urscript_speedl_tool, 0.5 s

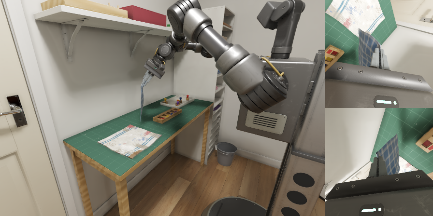R -117 171 1092, -60 80 -4, 80 60 5, 2. L -102 170 876, -61 80 -4, -79 -61 -5, 3. Base. Camera 1263, 0 34 94, 100 0 0

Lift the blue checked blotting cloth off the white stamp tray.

speedl(in_tool([0.000, 0.000, 0.000, 0.01, 0.00, -0.01]), a=5) # right
rq_move(253) # right
speedl(in_tool([0.001, 0.000, 0.000, 0.00, 0.00, -0.01]), a=5) # left
rq_move(242) # left
set_base([0.000, 0.000, 0.000])
